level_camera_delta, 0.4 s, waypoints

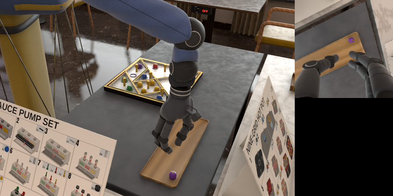R 96 639 745, -5 100 -4, -81 -7 -58, 27, tips 0 -26 177, 15 24 178, -15 24 178. Base. Camera 737, 1 53 85, 100 -2 0

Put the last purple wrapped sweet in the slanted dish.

R507526443502468499499t500500500i500500500m500500501 B500500500
